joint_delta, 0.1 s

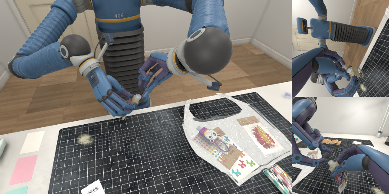R joints 72 34 -50 99 -126 64 -104, 871 -50 915, 9 69 -72, 99 -14 -1, 30, tips 14 15 144, 22 61 142, 5 61 142, -11 69 137. L joints 108 9 -100 39 150 -114 -155, 880 -9 963, -11 -56 -82, 99 -9 -7, 34, tips 15 -17 144, 24 -66 142, 6 -66 142, -9 -32 71. Torso joints 221. Camera 1247 -87 1290, -70 16 -69, 23 97 -1

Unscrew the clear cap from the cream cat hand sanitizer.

R501500501501500501500485t502534499i498481492m500488495r500497499 L503498493499504501500501t500500500i500499500m500500500r500500500
